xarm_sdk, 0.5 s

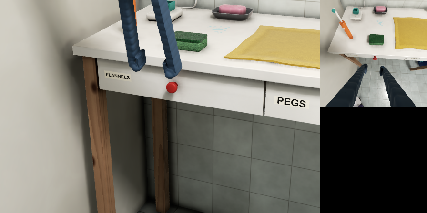R 724 336 868, 21 25 -94, 67 -74 -5, 67. Camera 344 -820 1314, 29 86 -42, 94 -33 -3
arm.set_servo_cartesian([724.2, 336.3, 868.2, -177.2, -19.0, 41.4])
arm.set_gripper_position(300)

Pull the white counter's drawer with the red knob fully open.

arm.set_servo_cartesian([745.5, 354.3, 813.3, -177.3, -20.4, 44.1])
arm.set_gripper_position(273)
